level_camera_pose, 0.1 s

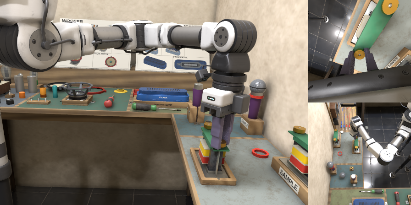R 159 231 499, 0 100 0, 74 0 68, 25. Base. Camera 329, 1 29 96, 100 -5 0
R540558375500600500574500568025 B500500500

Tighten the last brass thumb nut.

R540558375500600500574500567040
